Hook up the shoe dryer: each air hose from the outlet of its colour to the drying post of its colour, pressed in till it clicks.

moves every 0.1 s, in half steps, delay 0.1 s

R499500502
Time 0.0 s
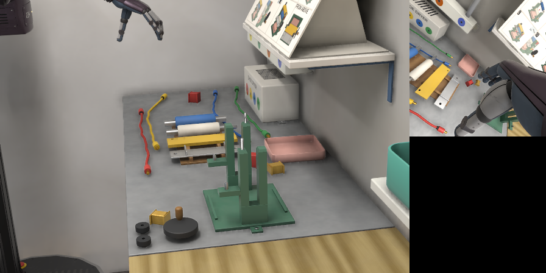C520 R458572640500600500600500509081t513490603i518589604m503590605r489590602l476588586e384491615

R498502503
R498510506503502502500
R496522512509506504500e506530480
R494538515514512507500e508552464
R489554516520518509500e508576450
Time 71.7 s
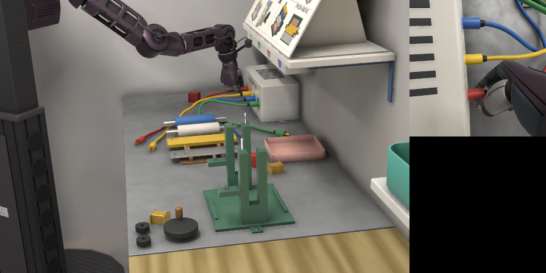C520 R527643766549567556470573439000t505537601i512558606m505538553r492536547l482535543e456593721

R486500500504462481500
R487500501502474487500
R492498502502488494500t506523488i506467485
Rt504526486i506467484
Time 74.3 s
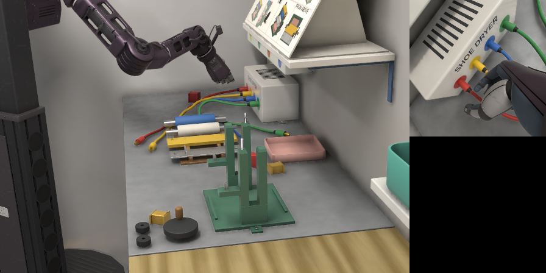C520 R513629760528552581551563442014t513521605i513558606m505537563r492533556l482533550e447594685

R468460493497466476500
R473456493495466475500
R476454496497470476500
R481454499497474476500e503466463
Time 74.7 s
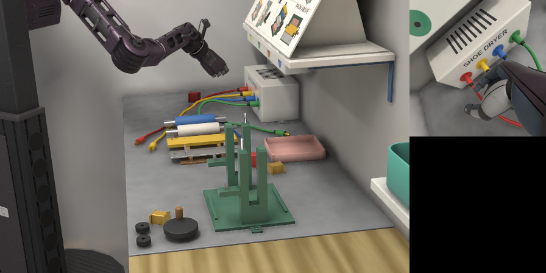C520 R507621758518551584573551454014t513521605i513558606m505537563r492533556l482533550e445589675

R487460501498480482500
R492466502499484484500
R494478501500490490500
R496488502499496494500
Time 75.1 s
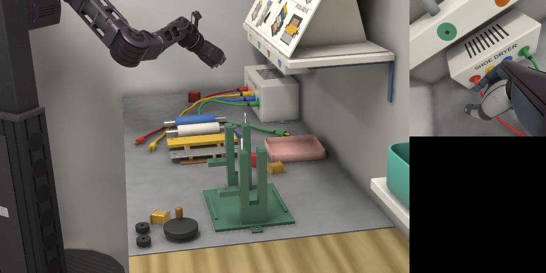C520 R505614758513550586584541464014t513521605i513558606m505537563r492533556l482533550e446584671

hold
hold
hold
hold
R500500500
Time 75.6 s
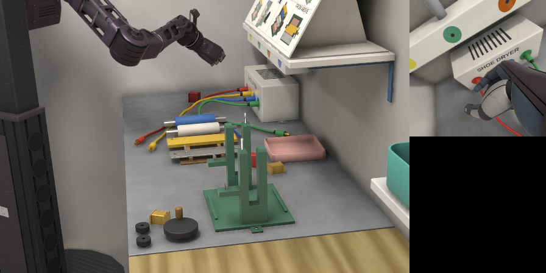C520 R505613758513550586584540464014t513521605i513558606m505537563r492533556l482533550e446584671

hold
hold
R499500502
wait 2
R499500502 B499499496
B495495484
B490489467
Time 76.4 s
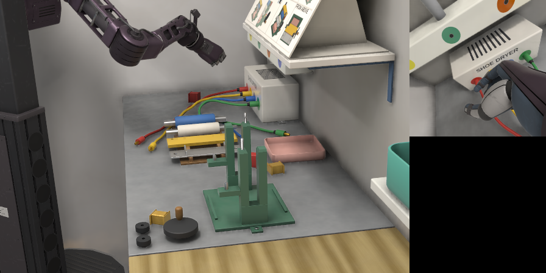C520 R506613756514550585584540463014t513521605i513558606m505537563r492533556l482533550e445584669

B485483450
B481478438
B478476430
B478476428
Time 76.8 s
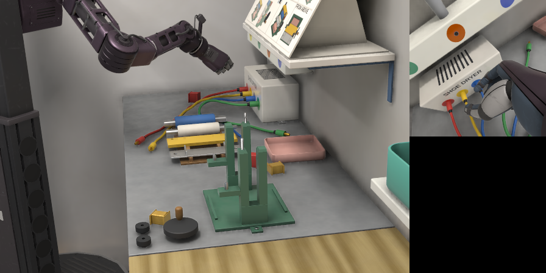C520 R513613720528550582576540450014t513521605i513558606m505537563r492533556l482533550e438584644

B479477430
B481479437
B484482448
B489487463
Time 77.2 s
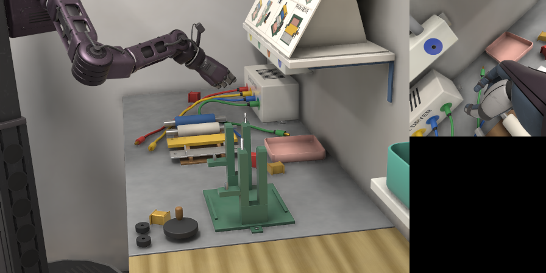C520 R512613677543550575565540436014t513521605i513558606m505537563r492533556l482533550e426584619

B494494481
hold
hold
hold
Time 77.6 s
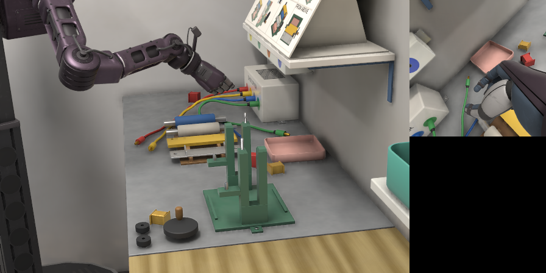C520 R511613673545550574564540434014t513521605i513558606m505537563r492533556l482533550e423584615

hold
hold
hold
hold
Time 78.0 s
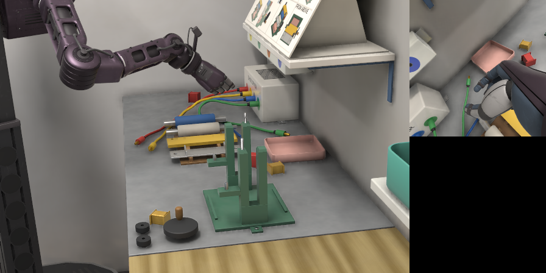C520 R512613673545550574564540434014t513521605i513558606m505537563r492533556l482533550e423584615

hold
R499506502e500506500
R499522502e500520500
R499538502e500536500
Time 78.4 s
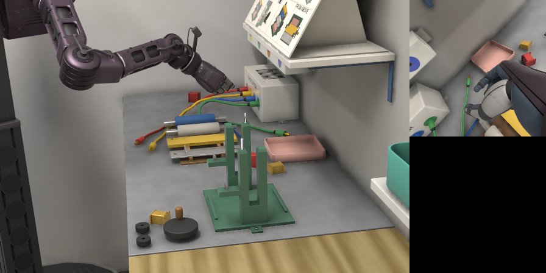C520 R511615673545550574564540434014t513521605i513558606m505537563r492533556l482533550e423585615

R501548503e500546500
R501548503e500548500
R499538502e501542498
R499522502e501526498
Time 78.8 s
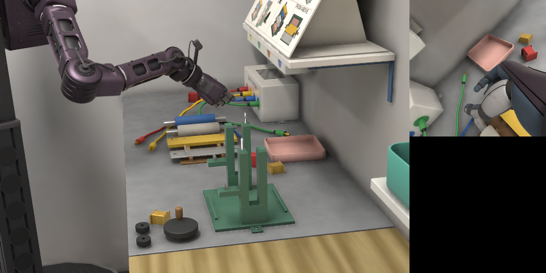C520 R512624673545550574564540434014t513521605i513558606m505537563r492533556l482533550e423594615

R499506502
hold
hold
hold
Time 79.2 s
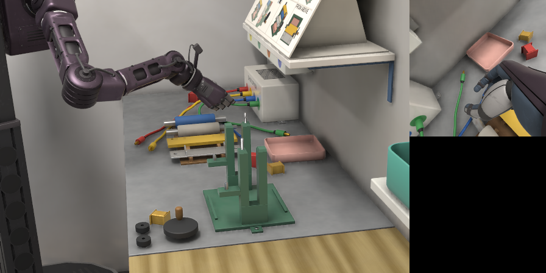C520 R512625673545550574564540434014t513521605i513558606m505537563r492533556l482533550e423596615

R505500503496496499500
R509500504489492498500
R515502506483488496500
R520502506478484497500
R523502509473480496500
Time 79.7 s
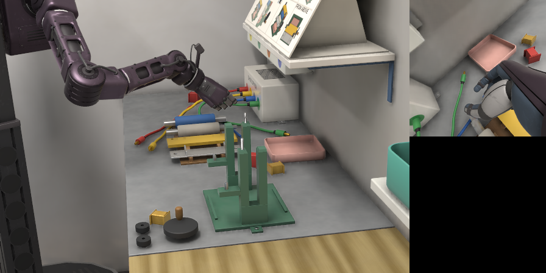C520 R514625673541555573568534435014t513521605i513558606m505537563r492533556l482533550e427593615

R523502509469476496500
R523502509468474493500
R523502509468474493500
R522502508468474493500
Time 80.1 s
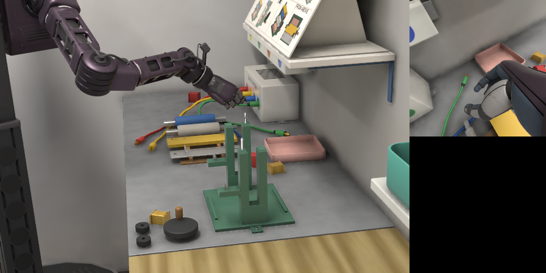C520 R518626674532568566579519442014t513521605i513558606m505537563r492533556l482533550e435586615

R520500506470474494500
R520500506470474494500
R520500506470474494500
R518502505468474493500
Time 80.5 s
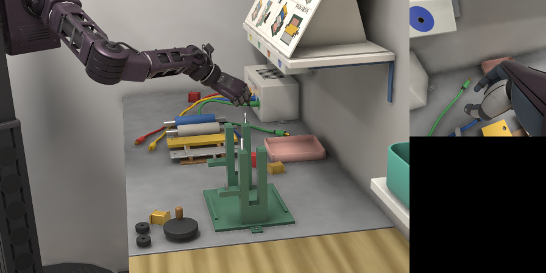C520 R522627675524579556589505455014t513521605i513558606m505537563r492533556l482533550e442580616

R517502507470474494500
R517502507470472494500
R517502507470472494500
R517502507471472492500
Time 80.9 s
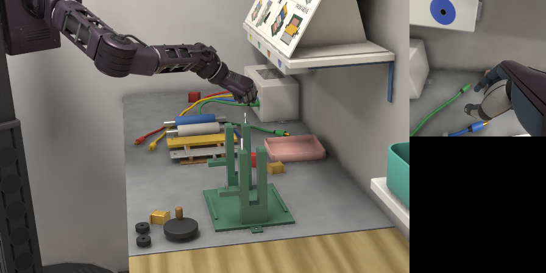C520 R526628676518590541596492475014t513521605i513558606m505537563r492533556l482533550e446578619

R517502507471474492500
R517502507471474492500
R514504507470472494500
R514506507470472494500
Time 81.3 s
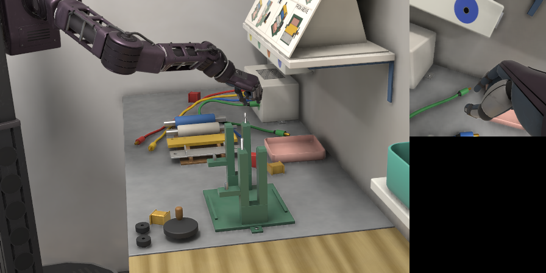C520 R529629676517595527599485492014t513521605i513558606m505537563r492533556l482533550e449578622

R514506507471472492500
R514504507471472492500
R514504507470472491500
R514506507470472491500
